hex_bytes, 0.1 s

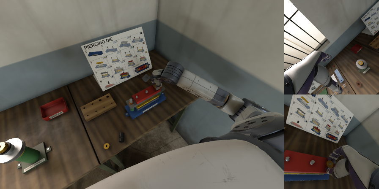R 79 526 455, -2 100 2, -21 -2 98, 21, tips 16 28 125, 24 64 126, 7 64 126, -10 42 56, -22 42 51. L -595 134 -3, 0 100 0, 41 0 -91, 96, tips 15 12 123, 21 -106 124, 4 -106 125, -13 -107 122, -28 -104 102. Base. Head -24 53. Camera 1513, 0 80 60, 100 0 0

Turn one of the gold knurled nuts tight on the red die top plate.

8017FC7F78028066F2BCC8037E0808802823803801822802800800800800800800800800800800800800000800800800800800800800800800800800800800800800800800800800800
